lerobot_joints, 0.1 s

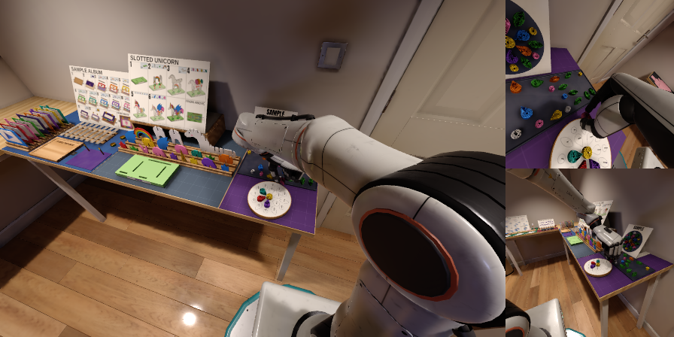R joints -38 7 110 -64 87 89, 516 183 68, 2 1 -100, 49 -87 0, 6, tips 22 46 177, 22 85 179, 10 62 96, -14 59 85, -31 58 77. Torso joints 324. Camera 19 177 611, 68 17 -71, 25 -97 0
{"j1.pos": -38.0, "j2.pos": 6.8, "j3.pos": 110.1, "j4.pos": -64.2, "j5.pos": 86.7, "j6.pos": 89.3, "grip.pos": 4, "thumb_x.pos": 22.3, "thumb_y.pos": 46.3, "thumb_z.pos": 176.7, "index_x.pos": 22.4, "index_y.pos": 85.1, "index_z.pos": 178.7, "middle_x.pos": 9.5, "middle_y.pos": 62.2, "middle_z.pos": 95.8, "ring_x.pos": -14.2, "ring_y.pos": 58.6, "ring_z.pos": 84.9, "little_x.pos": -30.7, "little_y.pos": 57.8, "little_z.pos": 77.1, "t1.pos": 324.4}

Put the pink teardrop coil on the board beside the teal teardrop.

{"j1.pos": -39.4, "j2.pos": 10.5, "j3.pos": 105.6, "j4.pos": -64.1, "j5.pos": 96.2, "j6.pos": 92.4, "grip.pos": 0, "thumb_x.pos": 23.0, "thumb_y.pos": 52.3, "thumb_z.pos": 175.1, "index_x.pos": 23.1, "index_y.pos": 79.4, "index_z.pos": 177.2, "middle_x.pos": 9.4, "middle_y.pos": 61.9, "middle_z.pos": 96.2, "ring_x.pos": -14.3, "ring_y.pos": 59.0, "ring_z.pos": 84.6, "little_x.pos": -30.2, "little_y.pos": 57.8, "little_z.pos": 77.0, "t1.pos": 324.4}
